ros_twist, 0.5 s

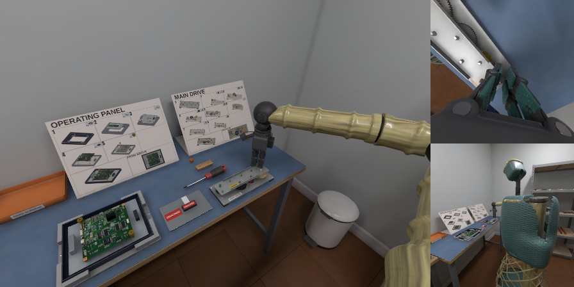R 670 -415 55, 0 -1 -100, 75 -67 0, 13. Base. Head -20 35. Camera 133 -31 605, 77 -27 -58, -33 -94 0

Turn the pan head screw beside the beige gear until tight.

twist: {linear: {x: -0.025, y: 0.006, z: 0.000}, angular: {x: 0.01, y: 0.00, z: 1.68}}
gripper: {position: 0.013}
cmd_vel: {linear: {x: 0.000, y: 0.000}, angular: {z: 0.000}}
head: {pan: 0.00, tilt: 0.00}
